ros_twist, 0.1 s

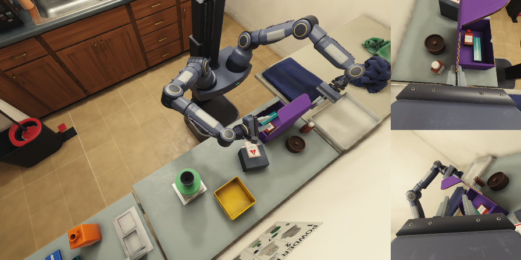R 576 -157 219, 17 98 -11, 62 -19 -76, 32. L 626 147 151, -1 -66 -75, -100 1 0, 2. Base. Camera 734 -656 956, -38 24 -89, 56 83 -1

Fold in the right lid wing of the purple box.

right_twist: {linear: {x: 0.028, y: -0.048, z: 0.117}, angular: {x: -1.02, y: -0.69, z: 0.36}}
right_gripper: {position: 0.032}
left_twist: {linear: {x: 0.000, y: 0.000, z: 0.000}, angular: {x: 0.00, y: 0.00, z: 0.00}}
left_gripper: {position: 0.000}
cmd_vel: {linear: {x: 0.000, y: 0.000}, angular: {z: 0.00}}
